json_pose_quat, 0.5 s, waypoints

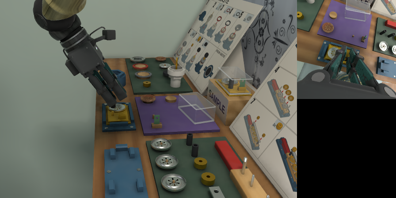R 453 311 72, 53 4 -85, 6 -100 0, 11. Camera 476 -387 369, 8 91 -41, 100 -8 2
{"arm": {"position": [0.453, 0.311, 0.072], "rotation": [0.010, -0.961, -0.030, -0.275], "gripper": 0.011}}

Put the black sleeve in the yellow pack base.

{"arm": {"position": [0.451, 0.311, 0.060], "rotation": [0.012, -0.962, -0.036, -0.272], "gripper": 0.002}}
